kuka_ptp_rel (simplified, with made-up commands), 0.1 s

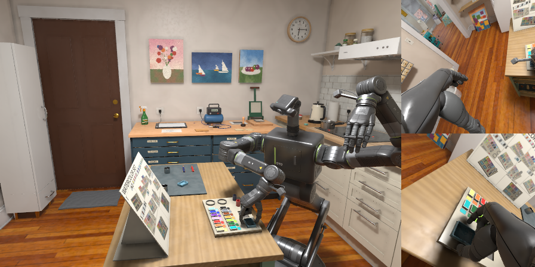R joints 104 0 -95 79 61 -102 116, 561 41 33, 0 1 -100, 78 -62 0, 32, tips 15 15 124, 15 80 125, 7 43 66, -10 42 59, -22 41 53. L joints 138 60 -65 95 93 -115 36, 414 343 397, 0 0 -100, -100 0 0, 96, tips 15 12 123, 21 -106 124, 4 -106 125, -13 -107 122, -28 -104 102. Torso joints 165. Base. Camera 1378 493 632, -72 -65 -23, -67 74 0

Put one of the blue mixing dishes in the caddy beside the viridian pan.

R: PTP_REL {A1 1.53, A2 0.82, A3 0.43, A4 0.82, A5 1.39, A6 -0.87, A7 -0.04}
R: GRIP(35.6)
R: SET_index({index_x -0.8, index_y -2.3, index_z 0.0})
R: SET_little({little_x -1.1, little_y 0.4, little_z -0.3})
L: PTP_REL {A1 0.13, A2 -0.08, A3 0.03, A4 -0.08, A5 0.01, A6 -0.10, A7 0.00}
